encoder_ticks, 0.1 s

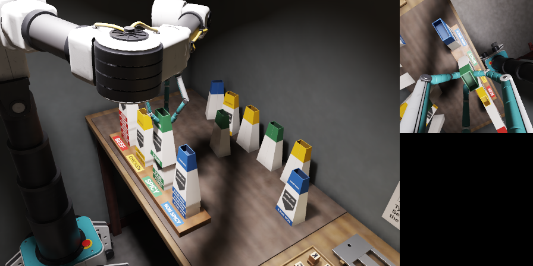R joints 89 76 -94 122 -91 87 106, 352 -294 1078, -5 1 -100, -50 87 3, 32, tips 0 -21 199, 23 13 200, -18 9 199. Torso joints 513. Base. Camera -37 -1039 1616, 46 67 -58, 84 -55 3
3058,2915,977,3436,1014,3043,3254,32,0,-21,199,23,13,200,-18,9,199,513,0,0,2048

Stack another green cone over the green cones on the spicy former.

3040,2909,921,3427,971,2979,3255,17,0,-17,198,14,8,198,-13,9,198,513,0,0,2048
